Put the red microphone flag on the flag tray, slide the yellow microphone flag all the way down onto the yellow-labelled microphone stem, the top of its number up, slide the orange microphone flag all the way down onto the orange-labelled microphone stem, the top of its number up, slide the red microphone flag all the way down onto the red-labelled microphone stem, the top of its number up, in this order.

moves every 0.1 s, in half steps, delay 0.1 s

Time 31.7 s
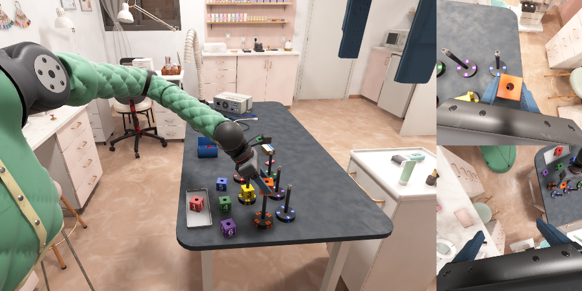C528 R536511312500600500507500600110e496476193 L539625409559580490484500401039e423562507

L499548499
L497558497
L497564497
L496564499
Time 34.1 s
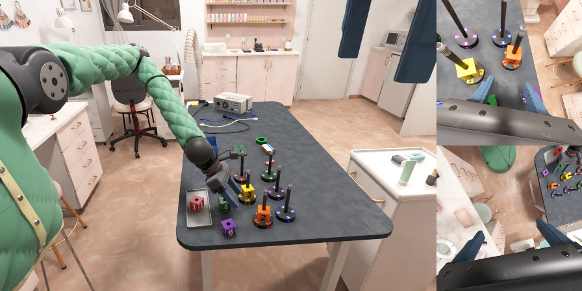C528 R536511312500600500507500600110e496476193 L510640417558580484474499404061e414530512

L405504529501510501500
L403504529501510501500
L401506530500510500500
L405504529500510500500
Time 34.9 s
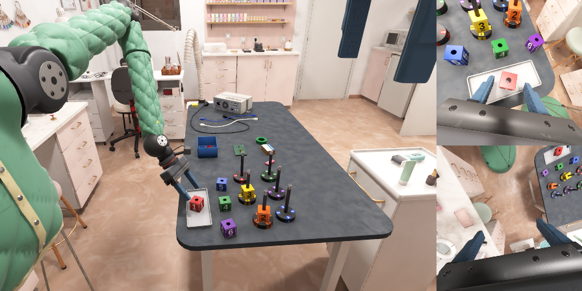C528 R536511312500600500507500600110e496476193 L474643429556580477462500408061e409499510

L483500504
L494498500500502500500
hold
hold
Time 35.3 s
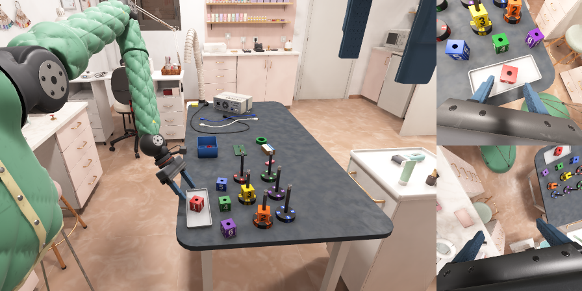C528 R536511312500600500507500600110e496476193 L472643429555580476460500408061e408498509

hold
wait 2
L499498501
hold
hold
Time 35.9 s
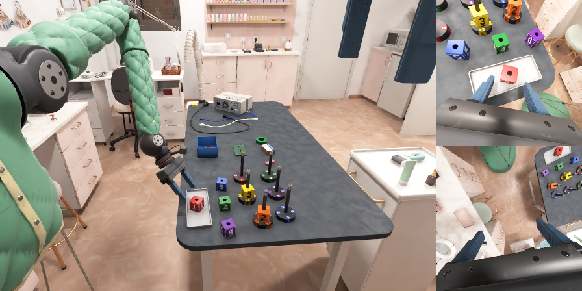C528 R536511312500600500507500600110e496476193 L473643430555580476460500408061e408498509

hold
L501502496
L507510495
L515522492
L523532489
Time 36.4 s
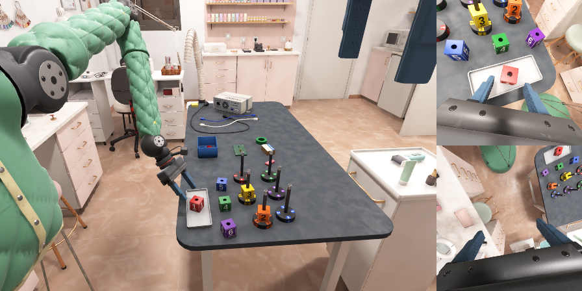C528 R536511312500600500507500600110e496476193 L474645429555580476460500408061e410502510

L528538487
L525534487500500500490
L518524489
L509514492
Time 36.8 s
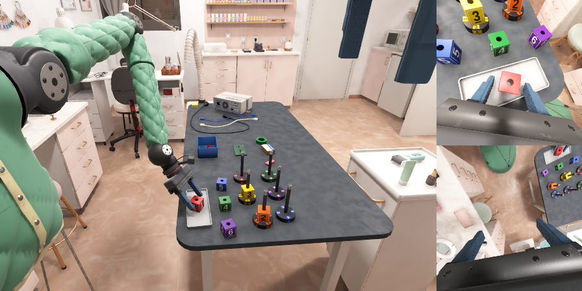C528 R536511312500600500507500600110e496476193 L480654427555580476460500408060e412514512

hold
L499498499
hold
L497498500500500500473
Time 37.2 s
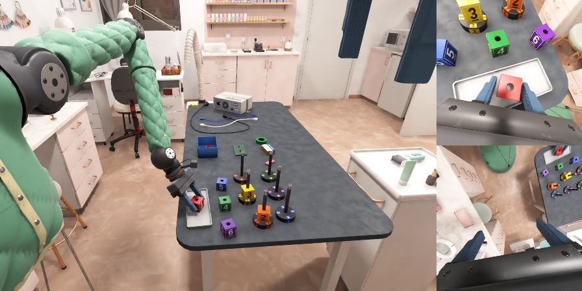C528 R536511311500600500508500600110e496476193 L481655426555580476460500408051e412516512

hold
hold
hold
L499492499
L499482499
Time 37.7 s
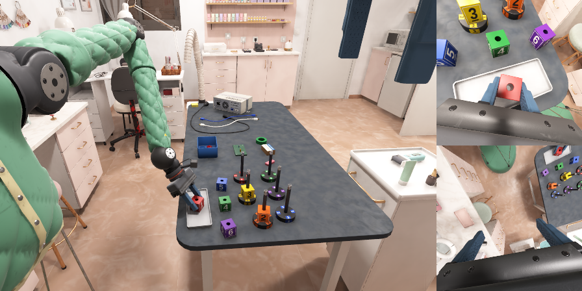C528 R536511312500600500507500600110e496476193 L481655426555580476460500408039e412515512

L500466503
L509448511
L523436523
L537428540e492420485
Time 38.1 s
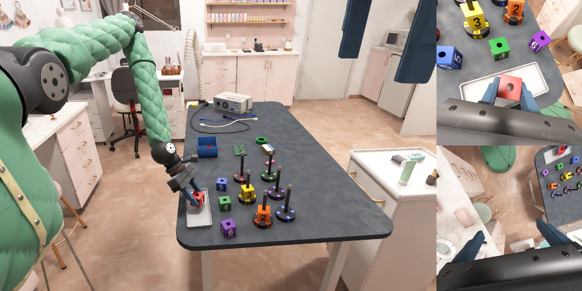C528 R536511312500600500507500600110e496476193 L483647428555580476460500408039e411504510

L549426551
L555430556
L558436562
L561442564
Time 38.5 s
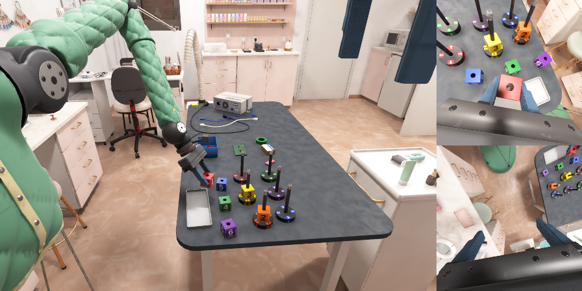C528 R536511312500600500507500600110e496476193 L494632439555580476460500408039e409485506

L562444566
L562446566
L556452557
L546460548
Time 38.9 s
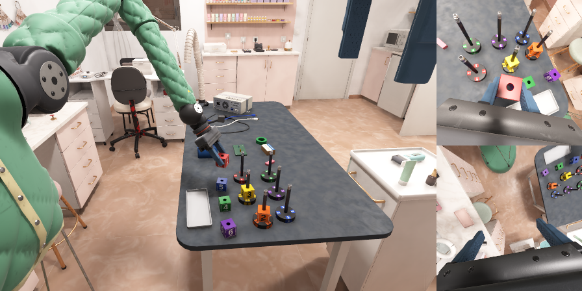C528 R536511312500600500507500600110e496476193 L508621454555580476460500408039e411474501

L534468538
L521478524
L512486513
hold
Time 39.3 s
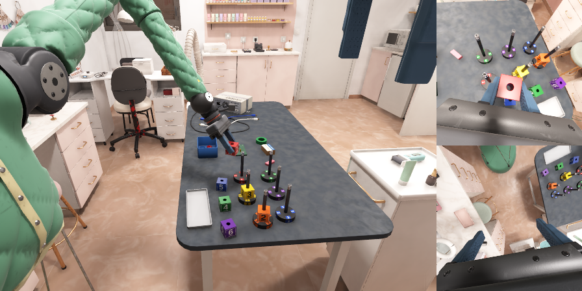C528 R536511312500600500508500600110e496476193 L516615461555580476460500408039e412470499

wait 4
L496496499
hold
L496496499
hold
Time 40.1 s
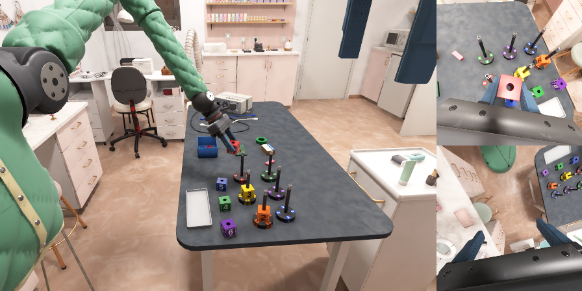C528 R536511312500600500507500600110e496476193 L516615461555580476460500408039e412470499

hold
L503496503
L511496512
L523498525
L533500535
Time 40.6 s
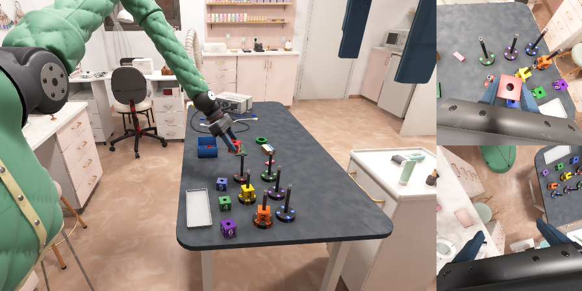C528 R536511312500600500507500600110e496476193 L519615464555580476460500408039e413471499

L536504537
L533510535
L521512521
L508512509
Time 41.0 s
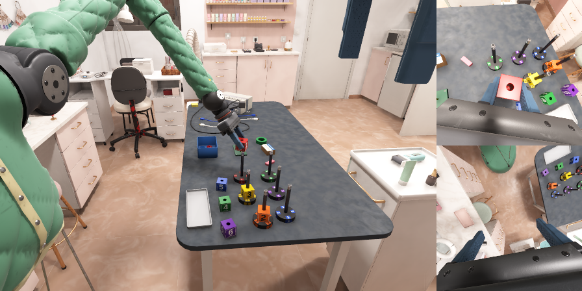C528 R536511312500600500507500600110e496476193 L526618472555580476460499408039e417475500

L499508501
L496510499
L497514497
L499520499
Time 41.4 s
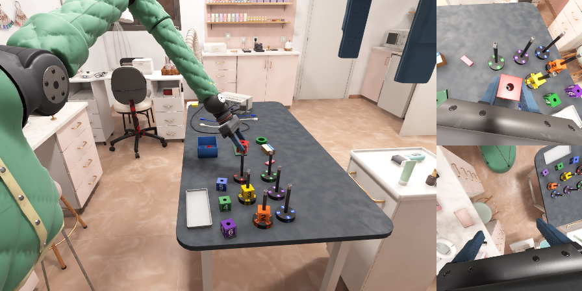C528 R536511311500600500508500600110e495476193 L526622472555580476460500408039e418478502

L497526500
L496536499
L496548499
L497560497
